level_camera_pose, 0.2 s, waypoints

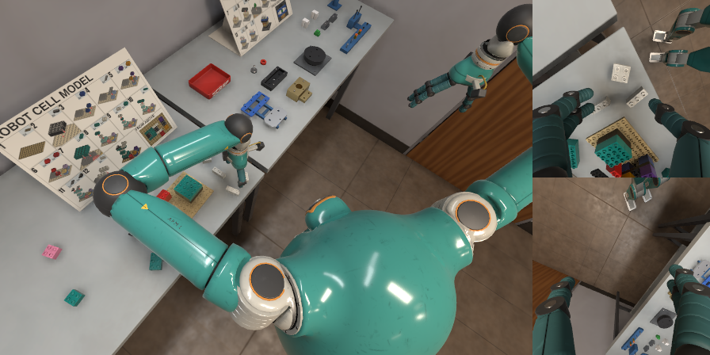R 541 531 511, 0 100 1, -100 0 8, 126, tips 0 -75 146, 12 74 147, -12 74 147. L -3 794 404, -1 100 0, 35 0 -94, 76, tips 0 47 145, 12 -46 146, -12 -46 146. Base. Camera 875, 11 89 44, 99 -12 0
R635633378500600501400500508126t500500500i500500500m500500500 L499698351499600500535500406076t500500500i500500500m500500500 B500500500

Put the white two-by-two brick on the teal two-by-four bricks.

L507702354499600500523500403077
